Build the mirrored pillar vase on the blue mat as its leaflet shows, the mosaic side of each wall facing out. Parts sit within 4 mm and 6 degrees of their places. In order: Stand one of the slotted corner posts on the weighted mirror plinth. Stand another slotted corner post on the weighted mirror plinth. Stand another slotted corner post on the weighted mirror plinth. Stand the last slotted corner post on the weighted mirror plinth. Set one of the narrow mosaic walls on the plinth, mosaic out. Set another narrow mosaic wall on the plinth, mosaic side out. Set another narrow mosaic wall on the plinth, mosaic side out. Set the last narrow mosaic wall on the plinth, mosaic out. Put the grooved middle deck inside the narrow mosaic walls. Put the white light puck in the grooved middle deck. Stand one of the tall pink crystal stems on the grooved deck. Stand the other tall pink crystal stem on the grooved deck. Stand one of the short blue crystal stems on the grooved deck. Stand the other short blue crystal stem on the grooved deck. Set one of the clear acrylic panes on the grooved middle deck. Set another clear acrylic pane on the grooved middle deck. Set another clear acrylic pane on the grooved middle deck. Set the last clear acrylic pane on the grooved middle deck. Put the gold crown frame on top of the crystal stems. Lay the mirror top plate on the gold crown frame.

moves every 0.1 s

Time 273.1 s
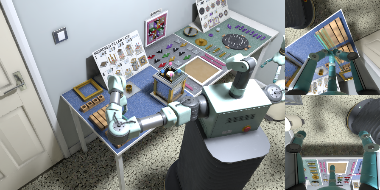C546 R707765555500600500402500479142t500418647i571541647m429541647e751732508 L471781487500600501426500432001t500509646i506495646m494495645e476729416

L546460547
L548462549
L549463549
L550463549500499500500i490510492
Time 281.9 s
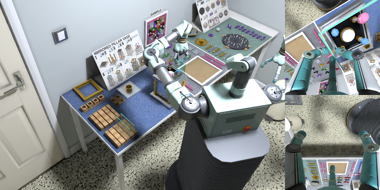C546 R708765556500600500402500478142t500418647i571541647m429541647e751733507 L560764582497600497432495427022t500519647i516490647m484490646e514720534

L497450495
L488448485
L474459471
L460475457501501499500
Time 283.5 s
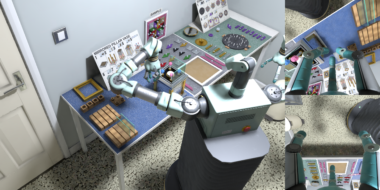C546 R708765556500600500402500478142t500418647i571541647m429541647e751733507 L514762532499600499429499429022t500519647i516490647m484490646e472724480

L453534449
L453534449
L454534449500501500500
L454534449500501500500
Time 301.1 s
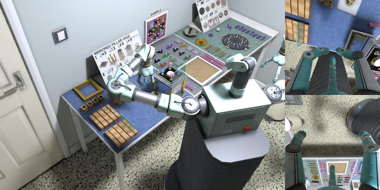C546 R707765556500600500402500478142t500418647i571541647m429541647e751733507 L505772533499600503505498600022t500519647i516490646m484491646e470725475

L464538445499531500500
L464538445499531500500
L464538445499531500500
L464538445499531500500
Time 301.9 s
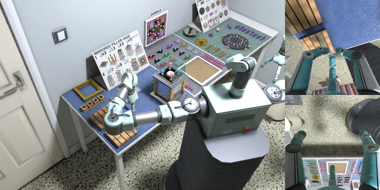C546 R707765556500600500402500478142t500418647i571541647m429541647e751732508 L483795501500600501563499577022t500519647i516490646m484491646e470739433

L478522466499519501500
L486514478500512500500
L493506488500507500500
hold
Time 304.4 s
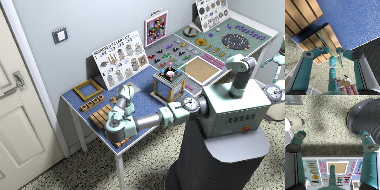C546 R707765556500600500402500478142t500418647i571541647m429541647e751732508 L480810494500600500574500567022t500519647i516490646m484491646e473740424

hold
hold
hold
hold
Lt500495499i497502500m503502500
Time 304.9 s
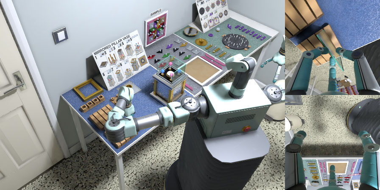C546 R707765556500600500402500478142t500418647i571541647m429541647e751732508 L480812494500600501574500568022t500519647i516490646m484491646e472740425

Lm504502500
Lt500495500i497502500m504502500
Lt500496500i496502500m504502500
Lt500496500i496502500m504502500
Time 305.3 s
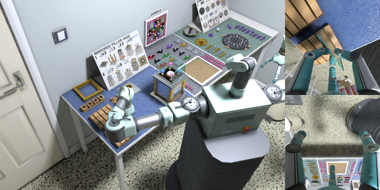C546 R707765556500600500402500478142t500418647i571541647m429541647e751732508 L479812494500600501574500568012t500513646i513492646m488493646e472740425

Lt500495500i496502500m504503500
Lt500496500i496503500m504503500
Lt500501500i496503500m500501500
Li496503500
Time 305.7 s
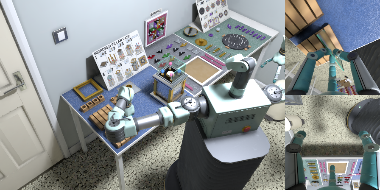C546 R707765556500600500402500478142t500418647i571541647m429541647e751732508 L480812494500600501574500567006t500511647i509494647m490494647e472740425

Li495503499
Lt500498499i498502499m502501499
Lt500493497i494504496m508504496
L501499499t500489495i490507493m513507493
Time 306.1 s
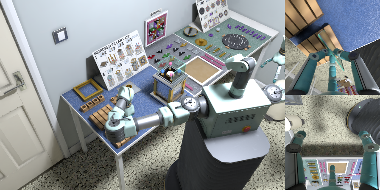C546 R707765556500600500402500478142t500418647i571541647m429541647e751732508 L479812494500600501574500568002t500511646i506496646m492495646e472740425

Lt500488494i487508491m514508491
L501497499m512508492
L500487499
L501474500e501502498
L502456502e500501500
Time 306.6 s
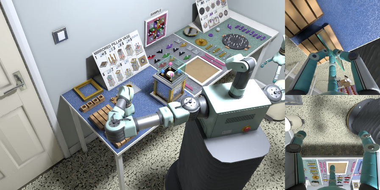C546 R707765556500600500402500478142t500418647i571541647m429541647e751732508 L480809494500600501574500567000t500510646i506496646m494496645e473740424

L506443506
L516438515500499500500
L526439526
L534443535500499499500
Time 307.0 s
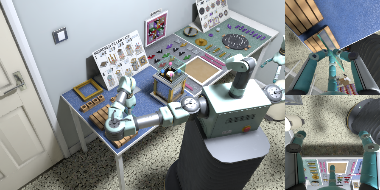C546 R707765555500600500402500478142t500418647i571541647m429541647e751732508 L483792497500600501573499568000t500510646i506496646m494496645e471739428

L538446540500499499500
L540448541
L541448541501499499500
L541448541
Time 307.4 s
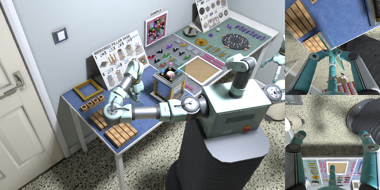C546 R707765556500600500402500478142t500418647i571541647m429541647e751732508 L494777510500600501573499569000t500510646i506496646m494496645e468734446

L540448542501499499500
L540448542e507469570
L541448542500499499500e512465568
L541448542
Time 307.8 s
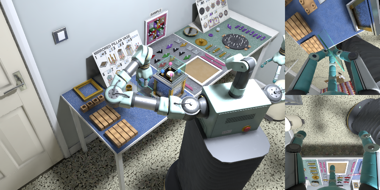C546 R707765556500600500402500479142t500418647i571541647m429541647e751732508 L506761523501600502572498569000t500510646i506496646m494496645e469726467

L541448542501498500500
L540448542
L540448542
L540448542501499499500
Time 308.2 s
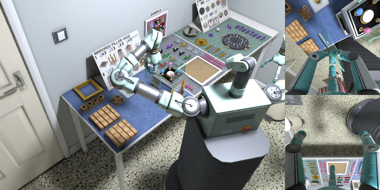C546 R707765556500600500402500478142t500418647i571541647m429541647e751732508 L518746537501600502571498570000t500510646i506496646m494496645e475714486

L540448541
L540450541501499499500
L538455538501499499500
L530473530
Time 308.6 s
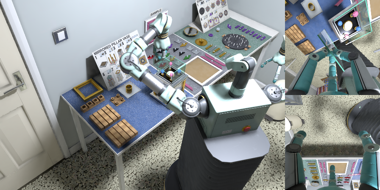C546 R708765556500600500402500478142t500418647i571541647m429541647e751732507 L530731550502600503570497571000t500510646i506496646m494496645e487701500

L520491520
L510503510
hold
hold
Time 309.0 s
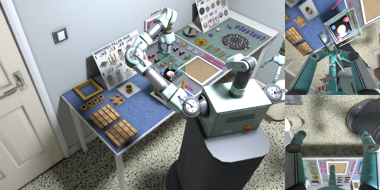C546 R708765556500600500402500479142t500418647i571541647m429541647e751733507 L535729555502600503570496571000t500510646i506496646m494496645e492700505

hold
hold
hold
hold
Li489508492m512507492
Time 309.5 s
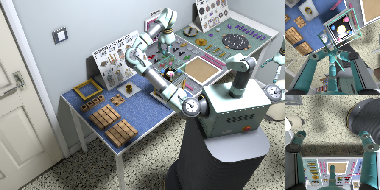C546 R708765556500600500402500478142t500418647i571541647m429541647e751733507 L536729555502600503570496571000t500510646i506496646m494496645e492700505

hold
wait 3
L498499498
hold
hold
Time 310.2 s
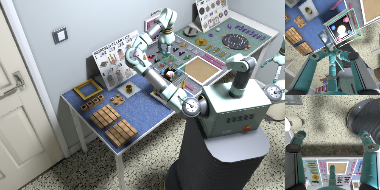C546 R708765556500600500402500479142t500418647i571541647m429541647e751733507 L535730555502600503570496571000t500510646i506496646m494496645e491700505

hold
hold
L499508499
L499519499
L498535499500499500500
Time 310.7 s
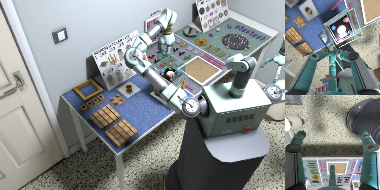C546 R708765556500600500402500478142t500418647i571541647m429541647e751733507 L535731555502600503570496571000t500510646i506496646m494496645e491701505

L497546499
L497553499
L497554500e488542505
L499547500500499499500
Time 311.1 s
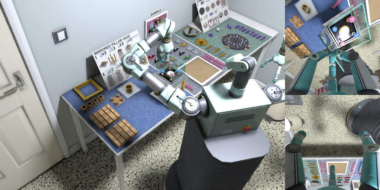C546 R708765556500600500402500478142t500418647i571541647m429541647e751733507 L535746555502600503569496572000t500510646i506496646m494496645e487712506

L500537500
L501526501
L502519502
L502515502
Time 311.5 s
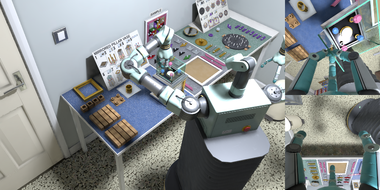C546 R708765556500600500402500478142t500418647i571541647m429541647e751732507 L535756556503600503569496572000t500510646i506496646m494496645e485719507

L502513502
hold
hold
L500501499
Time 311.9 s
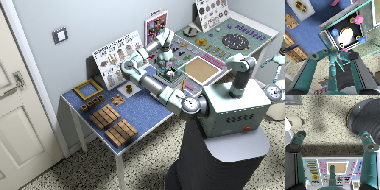C546 R708765556500600500402500478142t500418647i571541647m429541647e751733507 L536760557503600503569496572000t500510646i506496646m494496645e485722508

hold
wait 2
L500501498
L500503498
L500507498500501501500
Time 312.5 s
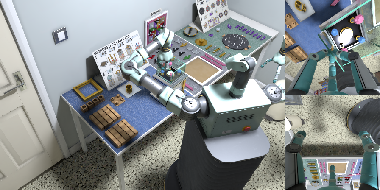C546 R708765556500600500402500479142t500418647i571541647m429541647e751733507 L536761557503600503569496572000t500510646i506496646m494496645e485722508

L500510498
L499513498
L499513499
L499510499
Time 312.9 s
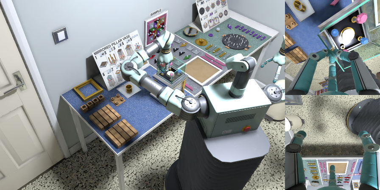C546 R708765556500600500402500478142t500418647i571541647m429541647e751732507 L536764557502600503570496572000t500510646i506496646m494496645e485724508

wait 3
Lt500492496i491505494m509506495
Lt500497499i497502498m503502498
Lt500501500i501500500m499500500
Lt500502500i502499500m498499500
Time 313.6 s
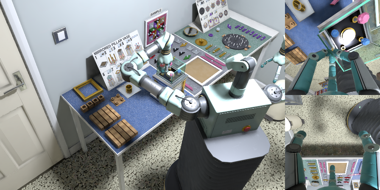C546 R708765556500600500402500478142t500418647i571541647m429541647e751732507 L536766557502600503569496572002t500511646i506495646m493495646e485725508

Lt500503500i503499500m497499500
Lt500504500i504498500m496498500
Lt500508500i509495501m493496501
Lt500505500i508496501m493497501
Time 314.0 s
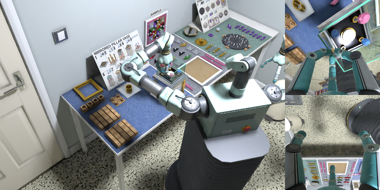C546 R708765556500600500402500478142t500418647i571541647m429541647e751732507 L536766557502600503569496572012t500516646i511493646m489493646e485725508

hold
Lm497499500
L499497499
L499488499m499499500
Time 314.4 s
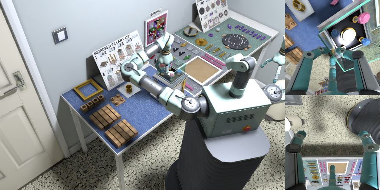C546 R708765556500600500402500478142t500418647i571541647m429541647e751732507 L536766557502600503570496572022t500519646i516490647m484491646e485725508

L500477498501499500500
L502464498501497500500
L505458498500492499500
L511464498500481499500
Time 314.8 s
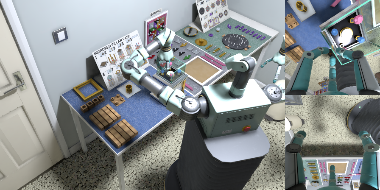C546 R708765556500600500402500478142t500418647i571541647m429541647e751732507 L536758557502600504568496574022t500519646i517490647m484490646e486720508

L516477499500470499500
L521488499500461499500e514501518
L523495499499457499500e515508521
L524498499499455499500
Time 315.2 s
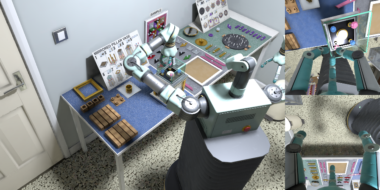C546 R708765556500600500402500479142t500418647i571541647m429541647e751732507 L542752557502600504539495592022t500519646i517490647m484490646e490718513

L524499499499454499500
L525499498500454499500e518501519
L525499498500454499500e518497517
L525499498500454499500e517495515
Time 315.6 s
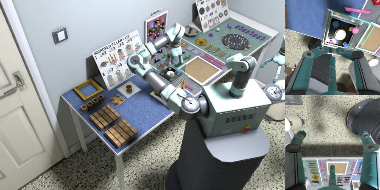C546 R708765556500600500402500478142t500418647i571541647m429541647e751732507 L549752557500600504492496600022t500519646i517490647m484490646e495719518

L524499499500455499500e517496515
L524499499500456499500e517498515
L522498499500458499500
L519498499500464499500
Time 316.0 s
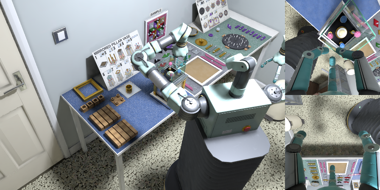C546 R708765556500600500402500478142t500418647i571541647m429541647e751732507 L557752557499600504448496586022t500519646i517490647m484490646e500718523

L514500499500472500500e512497509
L509507499500482500500
L504515498
L501525498500496501500
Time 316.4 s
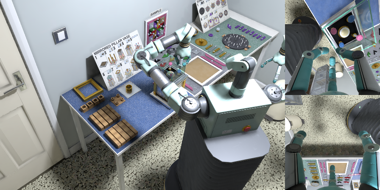C546 R708765556500600500402500479142t500418647i571541647m429541647e751733507 L561753557498600504429496570022t500519646i517490647m484490646e502718525

L499532499
L499533499
L499528499500500501500
L500518499
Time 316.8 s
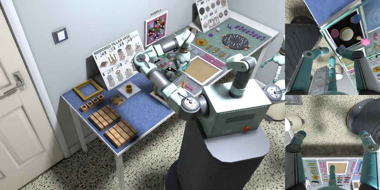C546 R708765556500600500402500478142t500418647i571541647m429541647e751733507 L561763557497600503428496569022t500519646i517490647m484490646e502725526

hold
hold
hold
hold
hold
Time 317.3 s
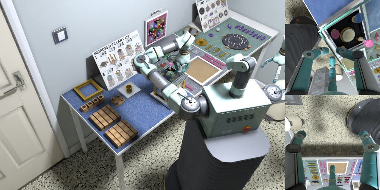C546 R708765556500600500402500479142t500418647i571541647m429541647e751733507 L561766557497600504428495569022t500519646i517490647m484490646e502727526

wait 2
Lt500495500i495503500m504502500
hold
Lt500495500m504502500
Lt500495500i495503499m504503500
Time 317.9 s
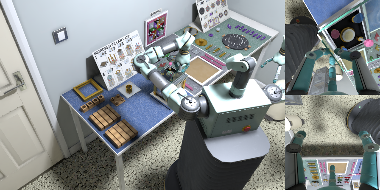C546 R708765556500600500402500478142t500418647i571541647m429541647e751733507 L561766557497600503428495569013t500514646i512493647m487492646e502727526

Lt500495500i495503499m504502500
Lt500495500i495503500m504503500
Lt500500499i500501500m504503500
Lt500501500i501500500m504503500
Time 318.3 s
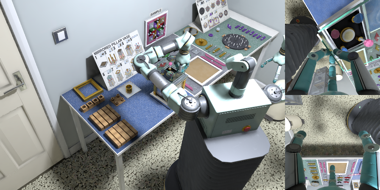C546 R708765556500600500402500478142t500418647i571541647m429541647e751733507 L561765557497600504428495569006t500512647i509494647m491494647e502727526

Lm505503499
Li499501499
Lt500495498i494503497m504503497
Lt500491496i490506495m507505495
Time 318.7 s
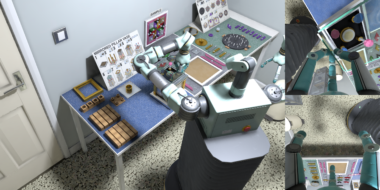C546 R708765556500600500402500478142t500418647i571541647m429541647e751733507 L561766557497600503428495569003t500512647i508495646m494496647e502727526

Lt500489495i489507494m509506494
Lt500491495i490506494
Lt500491495m509507494
hold
L499498499
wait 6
Li491507494m508507494
hold
hold
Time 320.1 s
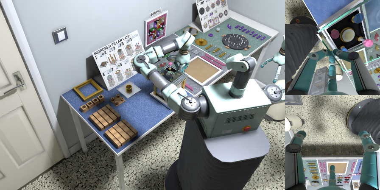C546 R708765556500600500402500478142t500418647i571541647m429541647e751733507 L561765557497600503428495569001t500511646i506496645m494496646e502726526

Lt500495498i495503498m504504498
Lt500499500i500499500m500499500
Lt500501500i501499500m499499500
Lt500502500i503499500m498499500
Lt500504499i503499499m497499499
Lt500508499i507496500m491495500
